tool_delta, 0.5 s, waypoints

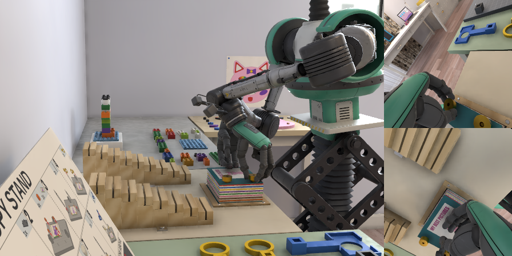R 100 296 1210, 1 35 -94, -6 94 35, 14, tips 15 32 124, 21 61 125, 4 62 125, -13 62 121, -28 64 110. L 161 318 1124, -1 100 0, -87 -1 49, 16, tips 16 -32 124, 24 -61 125, 6 -64 125, -10 -43 56, -22 -42 51. Base. Camera 391, 0 17 98, 100 -1 0

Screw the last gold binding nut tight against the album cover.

R500505501501500500503t500501500i500500500m500507501r500500500 L501498499500501450506t500503499i500497500m500496500r500500500l500500500
